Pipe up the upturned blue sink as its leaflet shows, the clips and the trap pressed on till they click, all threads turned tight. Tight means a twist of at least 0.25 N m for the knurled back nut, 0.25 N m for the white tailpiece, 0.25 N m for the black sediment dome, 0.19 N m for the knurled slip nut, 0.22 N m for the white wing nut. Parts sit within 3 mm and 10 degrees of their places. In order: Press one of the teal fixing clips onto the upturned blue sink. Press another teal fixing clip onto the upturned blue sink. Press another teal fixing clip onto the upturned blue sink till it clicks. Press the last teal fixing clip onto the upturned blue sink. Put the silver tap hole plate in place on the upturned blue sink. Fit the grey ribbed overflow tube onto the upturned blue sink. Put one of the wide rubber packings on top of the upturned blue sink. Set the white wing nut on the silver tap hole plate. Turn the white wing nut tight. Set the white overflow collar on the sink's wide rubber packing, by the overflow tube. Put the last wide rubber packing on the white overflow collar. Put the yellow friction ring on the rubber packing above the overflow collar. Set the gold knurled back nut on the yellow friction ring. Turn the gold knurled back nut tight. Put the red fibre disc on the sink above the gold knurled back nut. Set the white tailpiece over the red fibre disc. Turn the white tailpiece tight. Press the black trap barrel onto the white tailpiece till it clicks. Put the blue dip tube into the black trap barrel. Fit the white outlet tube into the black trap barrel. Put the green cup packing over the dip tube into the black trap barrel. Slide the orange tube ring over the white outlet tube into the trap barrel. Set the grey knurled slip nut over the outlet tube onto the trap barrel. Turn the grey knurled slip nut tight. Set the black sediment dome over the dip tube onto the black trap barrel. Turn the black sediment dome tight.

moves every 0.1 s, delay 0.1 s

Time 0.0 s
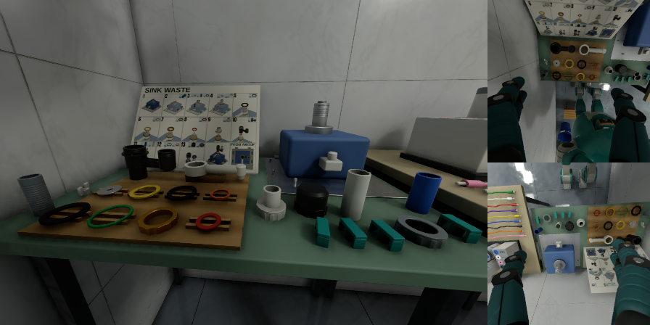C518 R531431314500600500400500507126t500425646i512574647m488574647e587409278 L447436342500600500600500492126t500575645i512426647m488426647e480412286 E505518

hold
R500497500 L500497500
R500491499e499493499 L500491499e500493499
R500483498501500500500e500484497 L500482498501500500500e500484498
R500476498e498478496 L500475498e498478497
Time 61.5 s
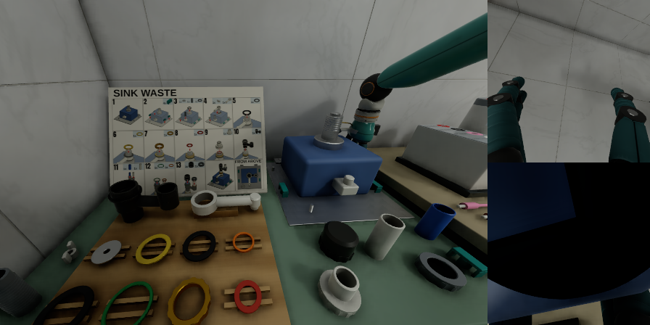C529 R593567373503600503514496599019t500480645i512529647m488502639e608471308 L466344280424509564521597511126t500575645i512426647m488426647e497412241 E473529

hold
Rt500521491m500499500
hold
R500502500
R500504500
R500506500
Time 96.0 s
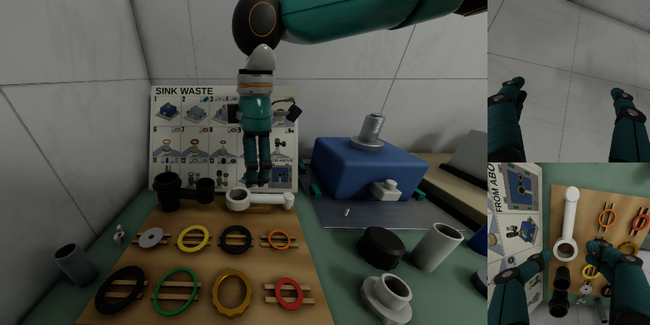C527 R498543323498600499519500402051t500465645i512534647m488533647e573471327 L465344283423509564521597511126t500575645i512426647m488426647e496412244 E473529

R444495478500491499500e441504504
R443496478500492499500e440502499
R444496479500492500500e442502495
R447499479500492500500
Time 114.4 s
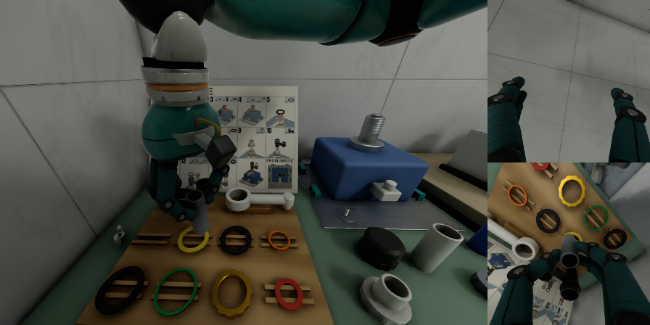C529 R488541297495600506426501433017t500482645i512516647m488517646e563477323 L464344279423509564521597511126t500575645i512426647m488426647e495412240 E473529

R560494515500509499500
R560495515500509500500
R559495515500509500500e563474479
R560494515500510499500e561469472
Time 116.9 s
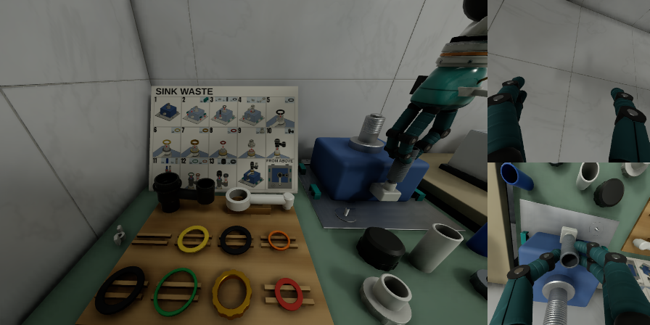C529 R580534322498600504403499476017t500482645i512516647m488516646e626434276 L464344279423509564521597511126t500575645i512426647m488426647e495412240 E473529

R501505501499500500500
R500505500
R500505500
R500505500
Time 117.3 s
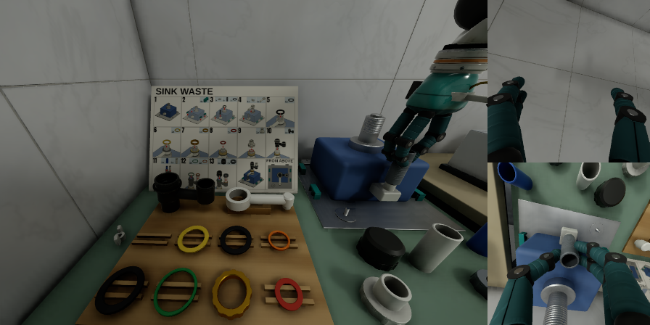C529 R580536323498600503403499476017t500482645i512516647m488516646e626435277 L464344279423509564521597511126t500575645i512426647m488426647e495412240 E473529

R500505500
R500505500
R500505500
R500506500
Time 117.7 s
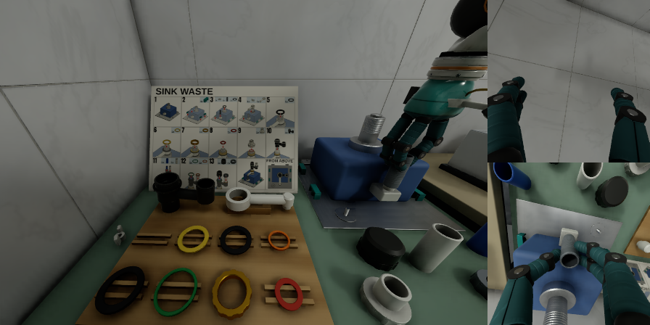C529 R580539323498600503403499476017t500482645i512516647m488516646e625436278 L464344279423509564521597511126t500575645i512426647m488426647e495412240 E473529

R500506500
R500506500
R500505500
R500503500
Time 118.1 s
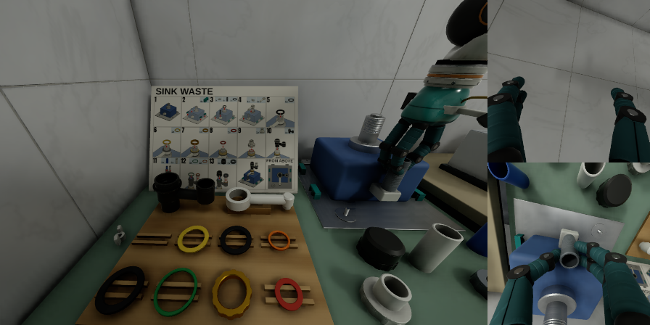C529 R580541323498600504403499476017t500482645i512516647m488516646e625437279 L464344279423509564521597511126t500575645i512426647m488426647e495412240 E473529

R500500500
hold
hold
hold
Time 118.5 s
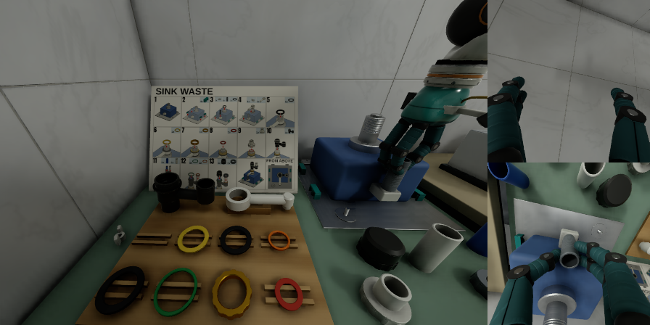C529 R580540323498600503403499476017t500482645i512516647m488516646e625437279 L464344279423509564521597511126t500575645i512426647m488426647e495412240 E473529

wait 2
Rt500506498i500494498m500495499
Rt500500501i500499500m500499500
Rt500499500i500502500m500501500
Rt500498500i500503500m500503500
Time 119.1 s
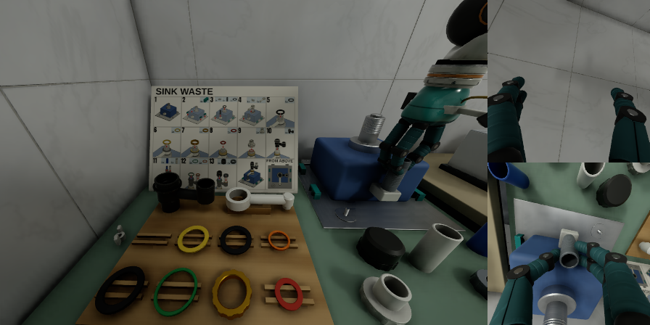C528 R580540323498600503403499476020t500480646i512517647m488517647e625437279 L464344279423509564521597511126t500575645i512426647m488426647e495412240 E473529

Rt500497499i500504500m500504500
Rt500493500i500509500m500507500
Rt500495500i500507500
hold
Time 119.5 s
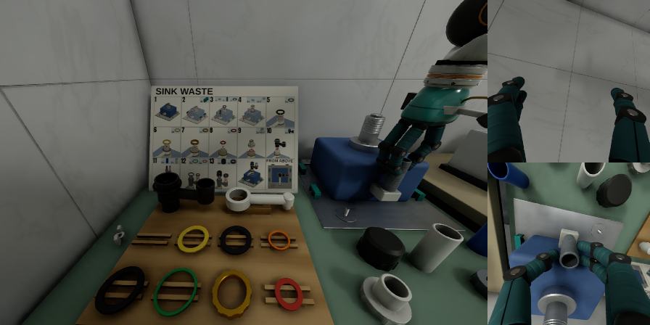C529 R580541323498600503403499476032t500474645i512524647m488523647e625437279 L464344279423509564521597511126t500575645i512426647m488426647e495412240 E473529

Ri500501499m500502500
hold
R500496500
R500490500
R496483499t500492500i500508500m500508500
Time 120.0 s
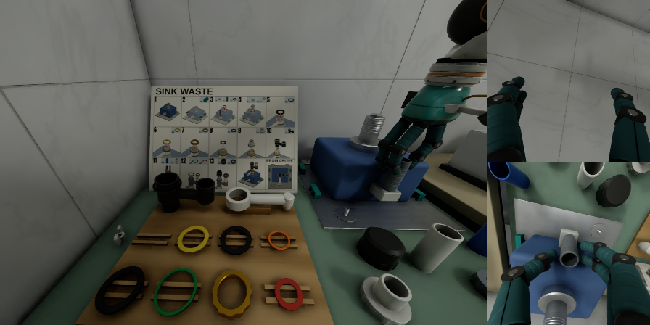C529 R580539323498600504403499476034t500474646i512525646m488525647e625436278 L464344279423509564521597511126t500575645i512426647m488426647e495412240 E473529

R488478497500498500500t500484500i500516500m500516500
R475479494500494500500
R461485490499492499500t500491500
R449492488499490499500i500504500m500504500
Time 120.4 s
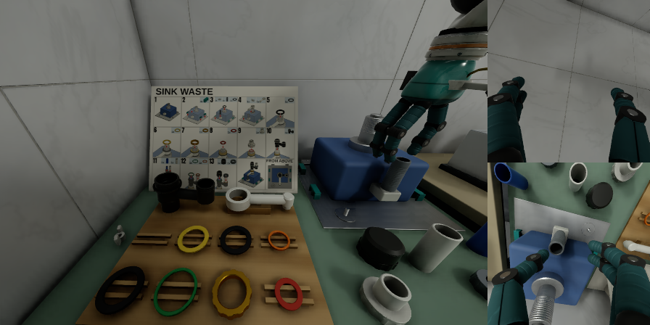C528 R570530320498600503405499469064t500459646i512540646m488540647e625437280 L464344279423509564521597511126t500575645i512426647m488426647e495412240 E473529

R442498486499488500500
R439501485499487500500
R438501485500487499500
R439502486500488499500e459536550
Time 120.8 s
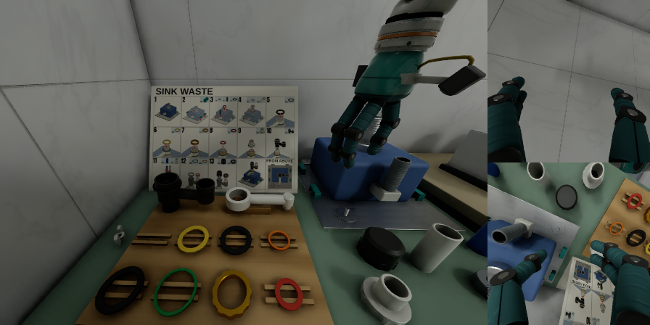C529 R544530313499600502412500452066t500458646i512541647m488541647e616452299 L464344279423509564521597511126t500575645i512426647m488426647e495412240 E473529

R440505486499488500500
R444512486499487500500
R448521487500487500500
R452532487500487500500
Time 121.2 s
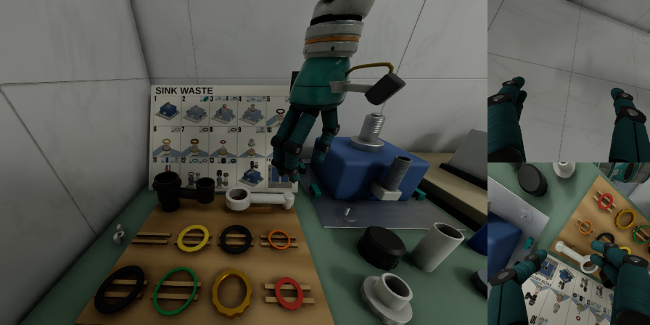C527 R520534311500600501423500436066t500458646i512541647m488541647e594467321 L465344283423509564521597511126t500575645i512426647m488426647e496412244 E473529

R456540489499487500500
R460543490499488500500
R464541491500489500500
R472533492500491501500
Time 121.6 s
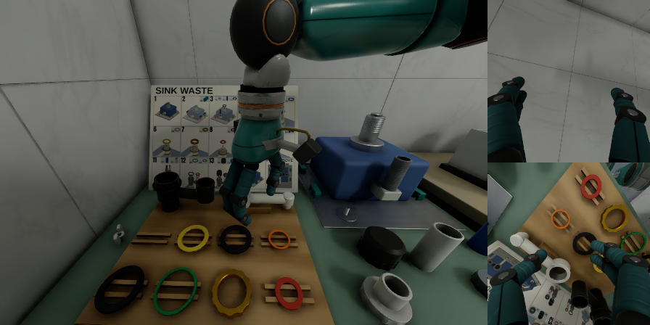C527 R502552307500600500436500423066t500458646i512541647m488541647e574483325 L465344283423509564521597511126t500575645i512426647m488426647e496412244 E473529

R481522495500494501500
R490512498500497501500
R496505499
R500501500500499500500
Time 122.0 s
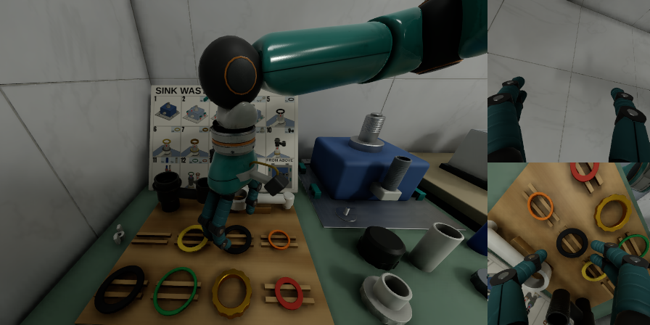C527 R497559305500600500440499420066t500458646i512541647m488541647e569488325 L465344283423509564521597511126t500575645i512426647m488426647e496412244 E473529

hold
R500499500
hold
hold
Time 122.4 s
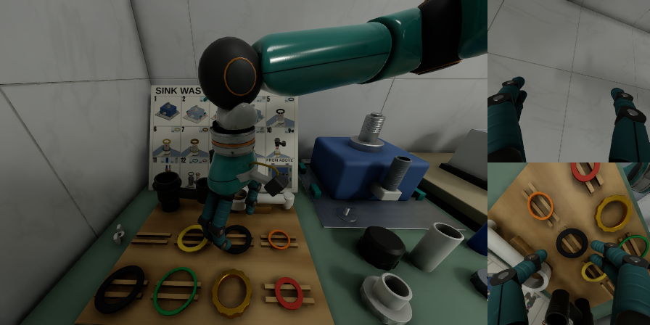C527 R497558305500600500441500419066t500458646i512541647m488541647e569487325 L465344283423509564521597511126t500575645i512426647m488426647e496412244 E473529

hold
R500502500
R500504499
R499505498
R499505498500501500500
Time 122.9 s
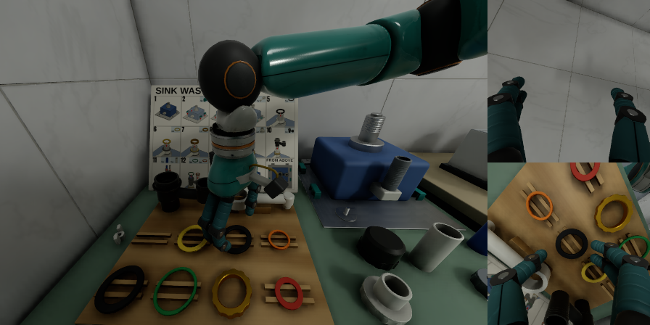C527 R497560305500600500441500419066t500458646i512541647m488541647e568488325 L465344283423509564521597511126t500575645i512426647m488426647e496412244 E473529

R500506498
R500506498
R499506499
R499505499
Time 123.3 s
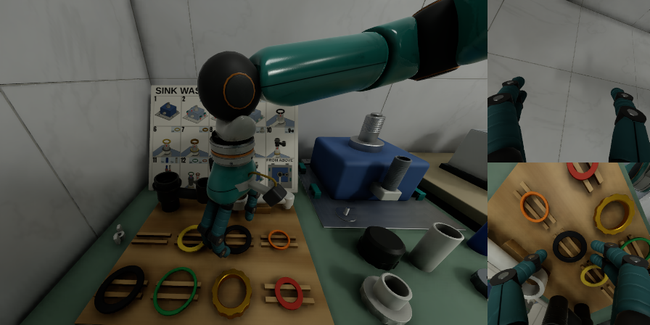C527 R496562304500600500440500420066t500458646i512541647m488541647e568490324 L465344283423509564521597511126t500575645i512426647m488426647e496412244 E473529

R500505499
R500505500
R500506500
R500506500
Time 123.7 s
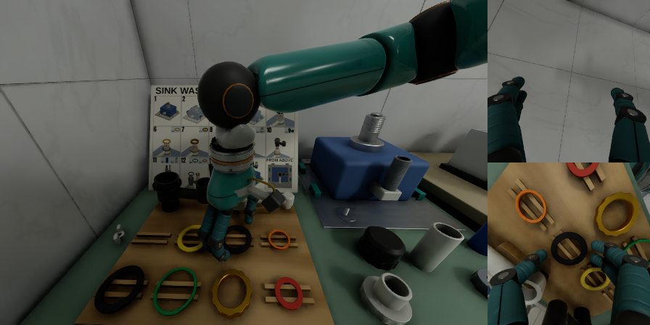C527 R496565304500600500440500420066t500458646i512541647m488541647e568491324 L465344283423509564521597511126t500575645i512426647m488426647e496412244 E473529

R500506500
R500505500
R500505500
R500505500
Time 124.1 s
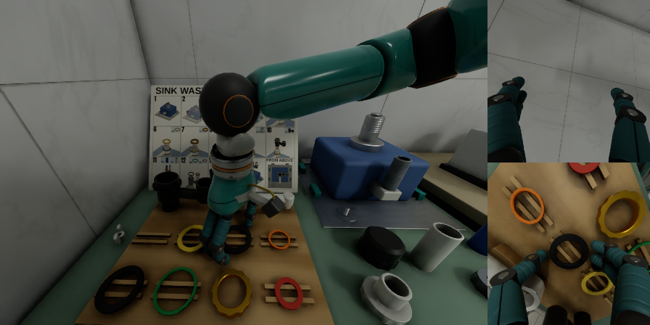C527 R496567304499600500440499420066t500458646i512541646m488541646e568492324 L465344283423509564521597511126t500575645i512426647m488426647e496412244 E473529

R500500500
hold
Rm500501500
hold
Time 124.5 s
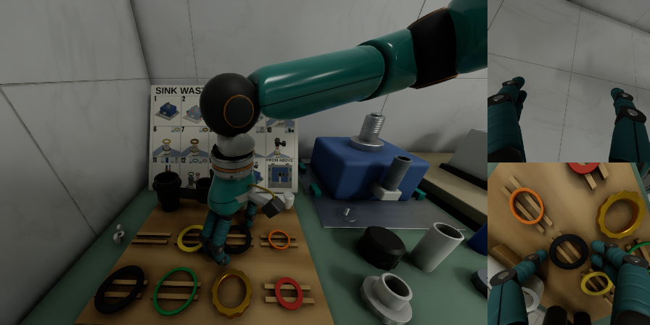C527 R496567304499600499440499420066t500458646i512541646m488541647e568492324 L465344283423509564521597511126t500575645i512426647m488426647e496412245 E473529

Rm500501500
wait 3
Rt500505500i500495500m500495500
hold
Rt500505500i500495500m500495500
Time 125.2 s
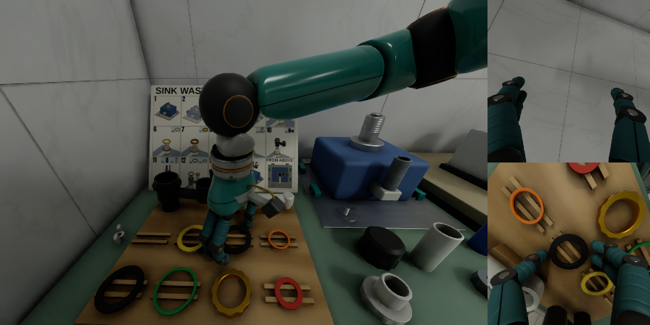C527 R496567304500600500440499420061t500461646i512538647m488539646e567492324 L465344283423509564521597511126t500575645i512426647m488426647e496412244 E473529

Rt500505500i500495500m500495500
Rt500505500i500495500m500495500
Rt500502500i500499500m500495500
Ri500499500m500499500
Rt500504499i500498500m500498500
Rm500499500
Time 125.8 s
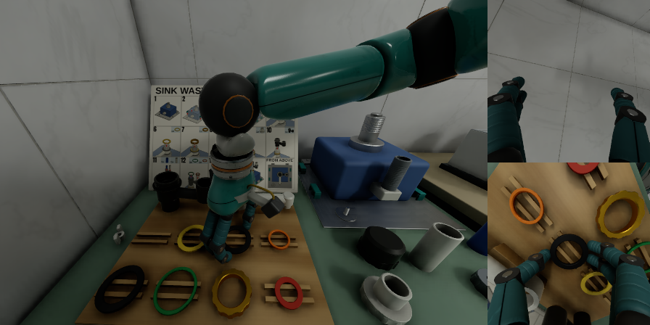C527 R496566304500600500440499420054t500464646i512536647m488535647e567492324 L465344283423509564521597511126t500575645i512426647m488426647e496412245 E473529

Rt500504499i500497500m500498500
Ri500496500m500497500
hold
hold
R501497501
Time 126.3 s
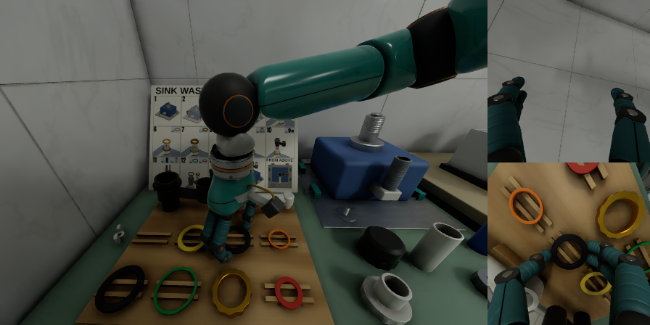C527 R496566304500600500440499420051t500466645i512534647m488534647e567492324 L465344283423509564521597511126t500575645i512426647m488426647e496412245 E473529

R504491502
R510482506
R518474511
R529467517500499500500
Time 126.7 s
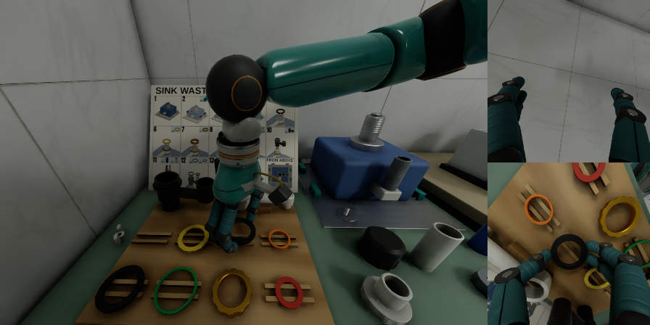C527 R501559307500600500440500420051t500466645i512534647m488533647e573487325 L465344283423509564521597511126t500575645i512426647m488426647e496412244 E473529

R538464522500498500500
R543463525
R544463525499499500500
R544462526499498499500
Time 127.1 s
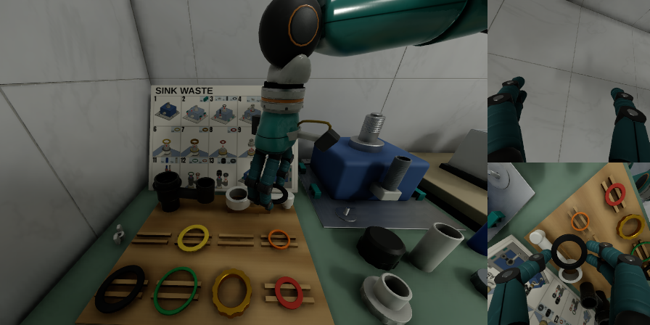C527 R518543317499600500442499419050t500466645i512534647m488533647e593471321 L465344283423509564521597511126t500575645i512426647m488426647e496412244 E473529

R544463526t500504500m500498499
R545466526500499500500
R546469527500498500500
R549472528i500497499m500497500
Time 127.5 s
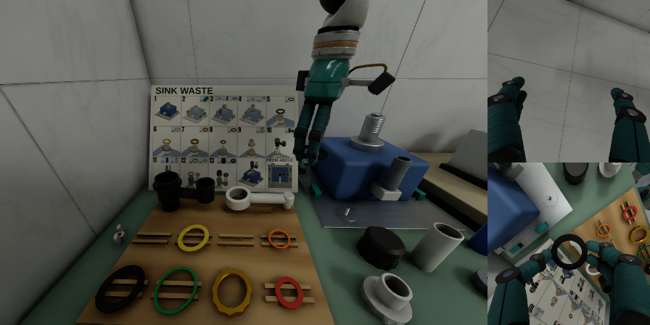C527 R538528329499600500444499417049t500467645i512534647m488533646e610456310 L465344283423509564521597511126t500575645i512426647m488426647e496412245 E473529

R550476529
R551479530500498499500
R551480531
R551482530500498500500
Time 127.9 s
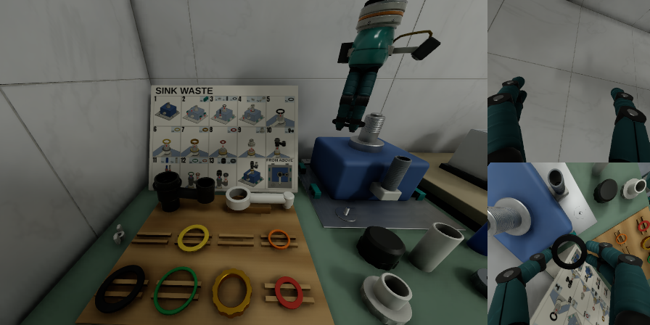C527 R561518343500600500446500416049t500467646i512533646m488532646e620446298 L465344283423509564521597511126t500575645i512426647m488426647e496412245 E473529

R549484528
R543490525
R533498519500499499500
R520504512
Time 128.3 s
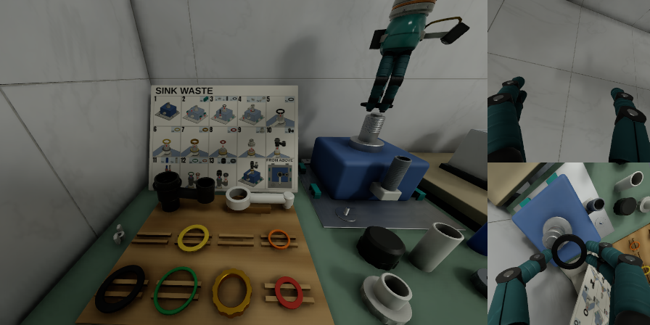C527 R579514353499600500447499415048t500467646i512533646m488532646e622443293 L465344283423509564521597511126t500575645i512426647m488426647e496412245 E473529

R509506506
R503505502
hold
hold
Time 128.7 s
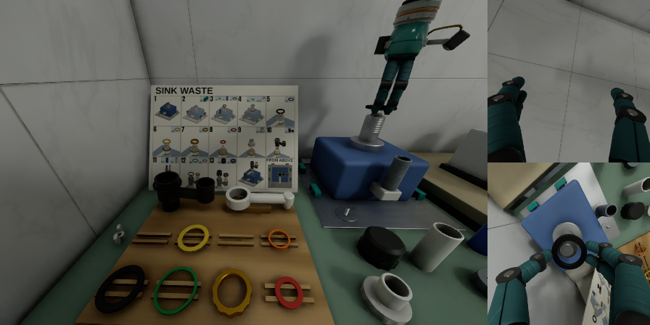C527 R581516355500600500447500415048t500467646i512533646m488532646e622443293 L465344283423509564521597511126t500575645i512426647m488426647e496412244 E473529

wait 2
R499501500
R499503501
R500505503
R500505503
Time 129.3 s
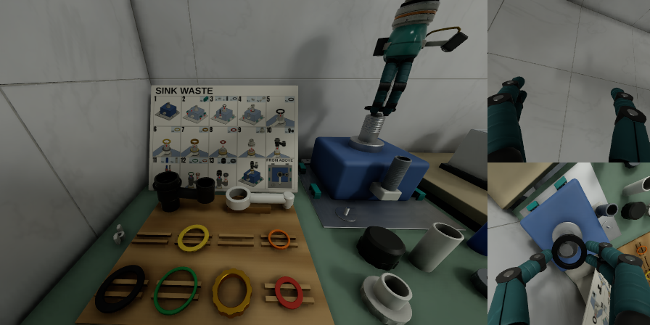C527 R581517355500600500447500415048t500467646i512533646m488532646e622444294 L465344283423509564521597511126t500575645i512426647m488426647e496412244 E473529

R500505503
R500506502
R500506501
R500505500
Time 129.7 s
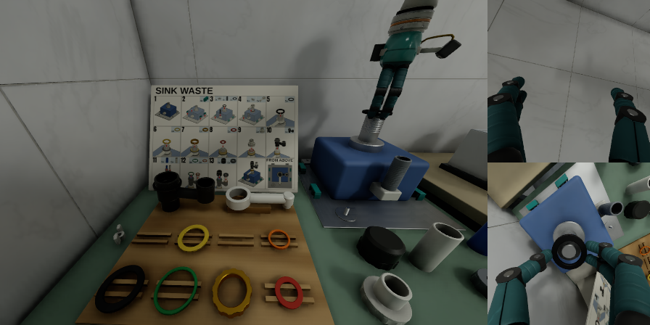C527 R581519356500600500447500415048t500467646i512533646m488532646e622445295 L465344283423509564521597511126t500575645i512426647m488426647e496412244 E473529

R500504500
R500504500
R500505500
R500506500
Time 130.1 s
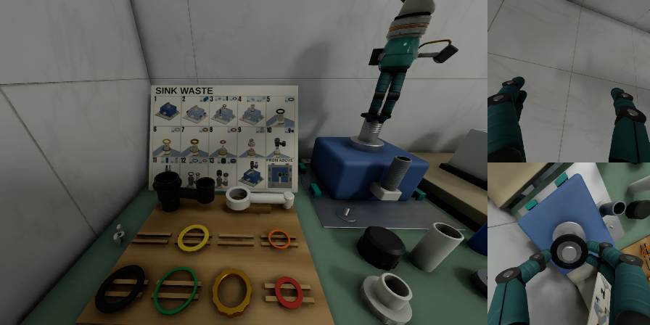C527 R581521356500600500447500415051t500466646i512534646m488533647e622445295 L465344283423509564521597511126t500575645i512426647m488426647e496412244 E473529

R500507500
R500506500
R500505500
R500505500
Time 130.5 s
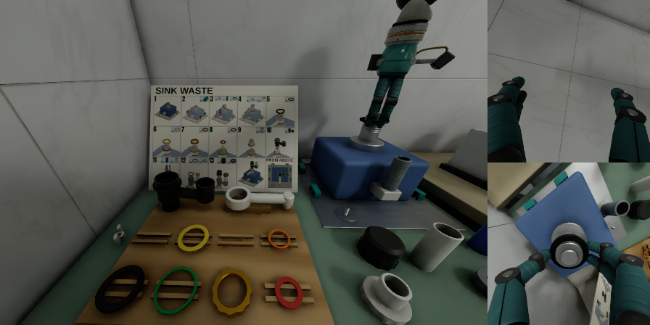C527 R581524356500600500447500415053t500465646i512535646m488534647e622446296 L465344283423509564521597511126t500575645i512426647m488426647e496412244 E473529

R500506500
R500506500
R500506500
R500505500
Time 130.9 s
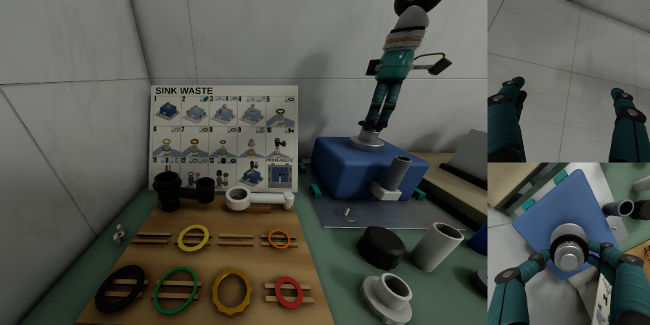C527 R581526356500600500447500415053t500464646i512535646m488534647e621447296 L465344283423509564521597511126t500575645i512426647m488426647e496412244 E473529

R500505500
R500506500
R500506500
R500506500
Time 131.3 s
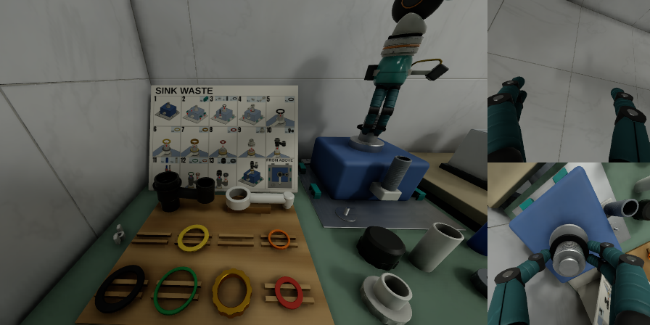C527 R581529356500600500447500415053t500464646i512535646m488534647e621448297 L465344283423509564521597511126t500575645i512426647m488426647e496412245 E473529

R500505500
R500505500
R500506500
R500506500
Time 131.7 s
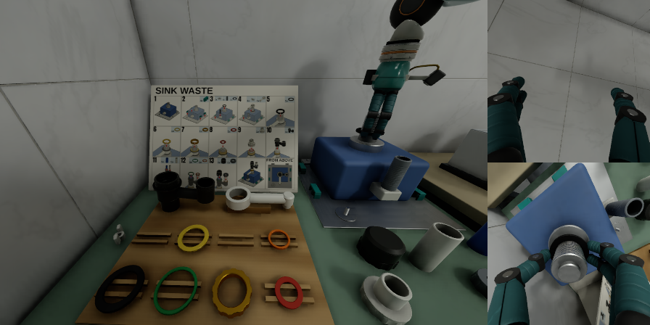C527 R581531356500600500447500415053t500464646i512535646m488534647e621448297 L465344283423509564521597511126t500575645i512426647m488426647e496412245 E473529

R500506500
R500506500
R500506500
R500505500
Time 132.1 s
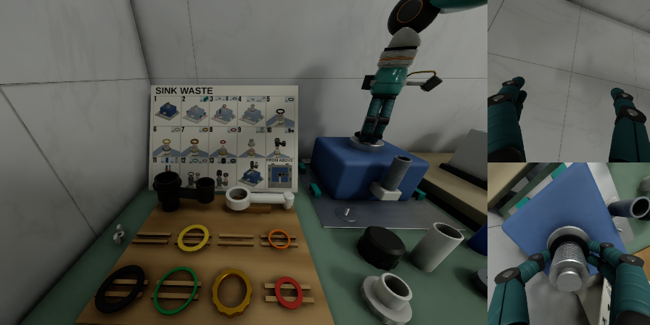C527 R581534356500600500447500415053t500464646i512535646m488534647e621449298 L465344283423509564521597511126t500575645i512426647m488426647e496412245 E473529

R500505500
R500500500
hold
hold
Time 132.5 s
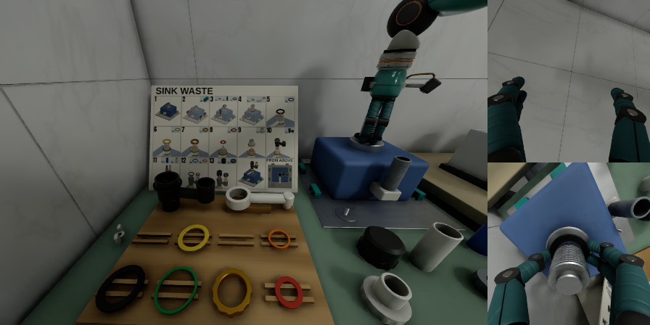C527 R581534356500600499447499415053t500464646i512535646m488534647e621450298 L465344284423509564521597511126t500575645i512426647m488426647e496412245 E473529

hold
hold
hold
Rt500503500i500498500m500498500
Rt500501500i500499500m500499500
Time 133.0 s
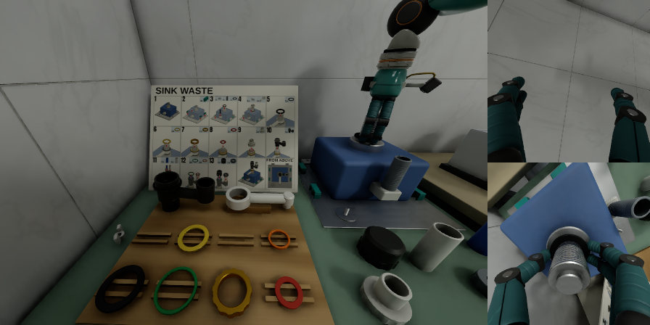C527 R581534356500600500447500415053t500464646i512535646m488534647e621449298 L465344283423509564521597511126t500575645i512426647m488426647e496412245 E473529

Rt500499500i500501500m500501500
Rt500497500i500503500m500503500
Rt500496500i500504500m500505500
Rt500494500i500506500m500507500
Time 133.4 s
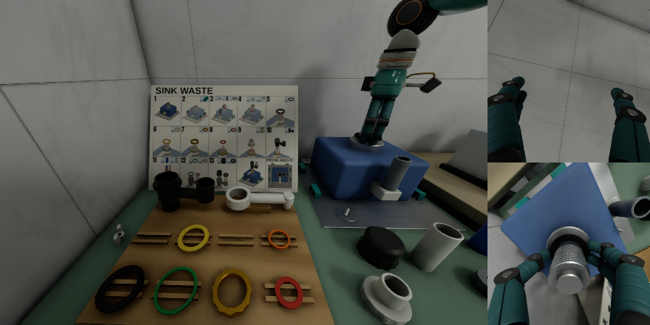C527 R581534356500600500447500415058t500462646i512537646m488536647e621449298 L465344283423509564521597511126t500575645i512426647m488426647e496412245 E473529

Rm500505500
Ri500503500
hold
Rt500500499
R500497501
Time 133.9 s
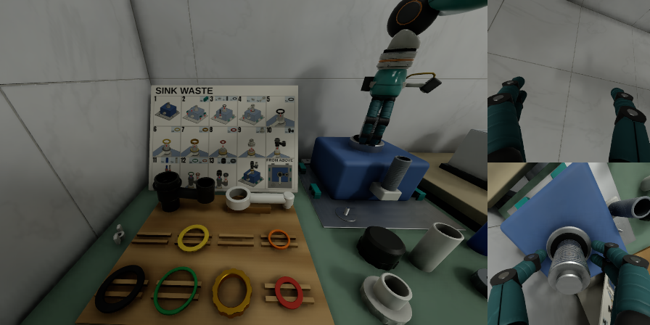C527 R581534356500600500447500415068t500457646i512542646m488542647e621449298 L465344283423509564521597511126t500575645i512426647m488426647e496412244 E473529

R500491500
R499481500500499500500
R497470499
R490464497499498500500t500505500i500495500m500495500
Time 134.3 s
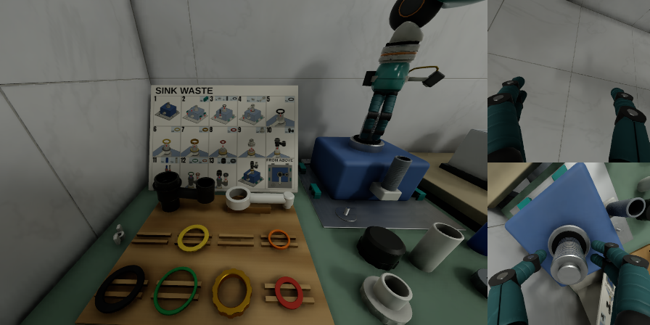C527 R581528356500600500448500414068t500457645i512542646m488542647e621447296 L465344283423509564521597511126t500575645i512426647m488426647e496412244 E473529

R479465493499496500500
R466471489500494501500t500505500i500495500m500495500
R453478486500491501500t500501500i500499500m500499500
R446483483499490501500t500504500i500497500m500497500
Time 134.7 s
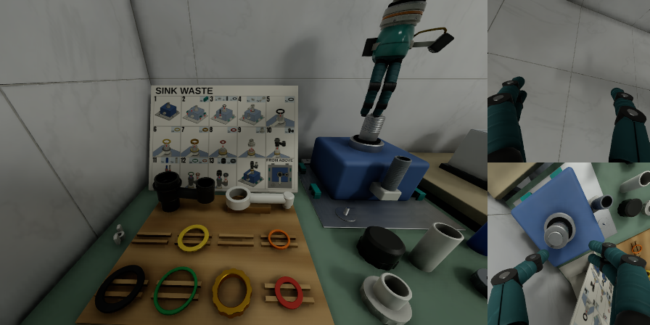C527 R570514353499600500454499411058t500462645i512537647m488537647e620446299 L465344283423509564521597511126t500575645i512426647m488426647e496412245 E473529

R443485482499489501500t500502500
R443488482500489501500t500502500e476512527
R443493482500489501500t500501500e470512529
R443501483500489501500t500503500i500498500m500497500
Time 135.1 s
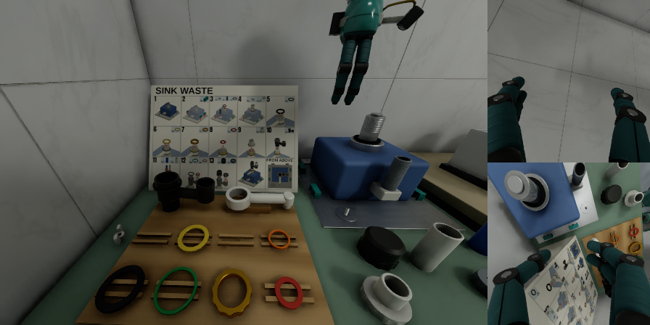C527 R545508344498600499470499405054t500464645i512535647m488535647e610452310 L465344283423509564521597511126t500575645i512426647m488426647e496412244 E473529

R443510483499489501500t500501500i500499500m500499500
R444516483500489501500
R444520482500489501500
R445522482500489501500
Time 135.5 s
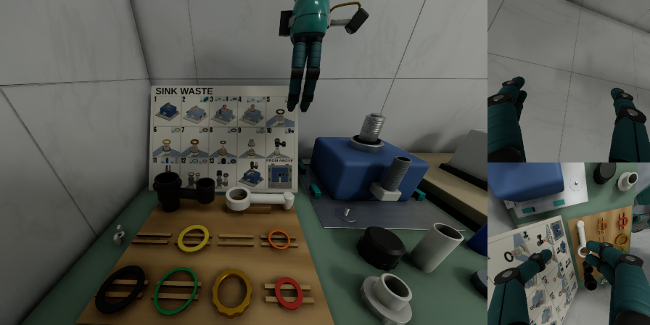C527 R520513336498600499487498401051t500465645i512534647m488534647e592462322 L465344283423509564521597511126t500575645i512426647m488426647e496412245 E473529

R445523483500489501500e452518517
R444523483500489502500e450516514
R444522483500489502500
R445523482500489501500
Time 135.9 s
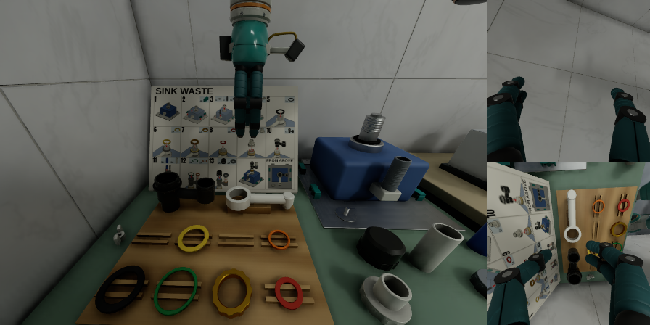C527 R495523328497600498503498400052t500465645i512534647m488534647e570470328 L465344283423509564521597511126t500575645i512426647m488426647e496412245 E473529

R445521483501489501500
R444523482501488502500
R444522483500488502500
R444522483500489501500
